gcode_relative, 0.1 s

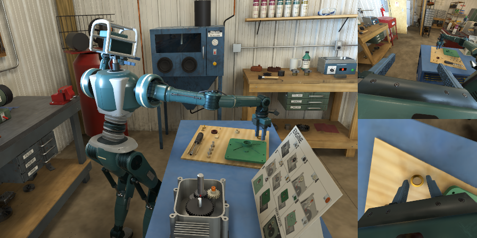R 359 -720 21, 1 0 -100, -60 -80 0, 45. L 366 146 391, 41 -88 -24, -91 -39 -12, 110. Base. Camera -1023 -1064 682, 78 50 -37, 52 -85 -4

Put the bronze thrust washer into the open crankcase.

T1 G91 G1 X0.0 Y0.5 Z0.0 A0.0 B0.0 C0.0 S5.1
